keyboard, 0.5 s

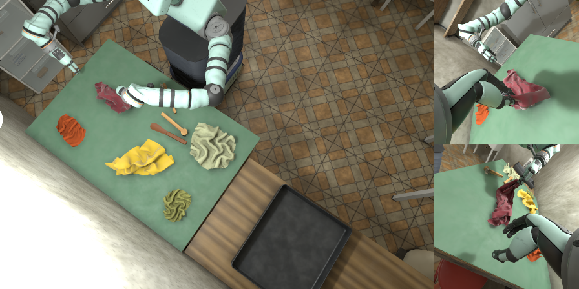R -656 1153 653, 0 100 0, 70 0 -71, 40, tips 13 13 105, 18 66 105, 3 66 105. L -397 1132 494, -10 100 1, 84 9 -53, 0, tips 10 -32 105, 18 -40 105, 4 -42 105. Base. Camera 1245, -1 97 25, 100 1 0

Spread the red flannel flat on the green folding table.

R> x1 L> d34 f42 s21 k1 l5
